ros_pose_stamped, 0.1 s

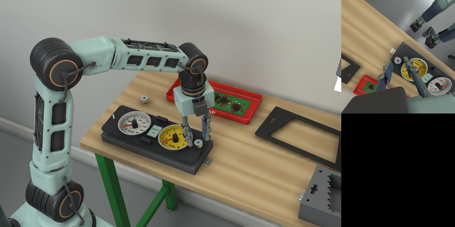R 435 -146 72, -1 0 -100, -85 53 0, 39. Base. Camera -358 -755 1163, 53 47 -70, 59 -80 -9
pose: {position: {x: 0.4351, y: -0.1464, z: 0.0719}, orientation: {x: 0.483, y: -0.875, z: 0.001, w: 0.003}}
gripper: {position: 0.0391}
base: {forward: 0.0000, left: 0.0000, turn_left: 0.000}

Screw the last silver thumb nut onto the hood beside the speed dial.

pose: {position: {x: 0.4413, y: -0.1268, z: 0.0819}, orientation: {x: 0.536, y: -0.844, z: 0.001, w: 0.003}}
gripper: {position: 0.0400}
